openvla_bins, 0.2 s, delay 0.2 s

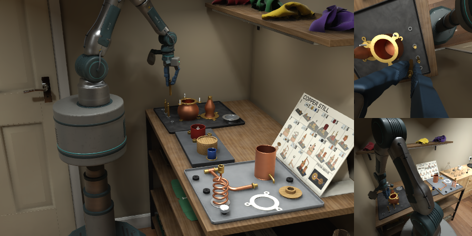R -43 -188 2251, 3 94 35, -96 -8 28, 11. Base. Camera 825, -2 -93 -36

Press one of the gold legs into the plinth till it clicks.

147 128 94 129 154 138 0 128 128 128
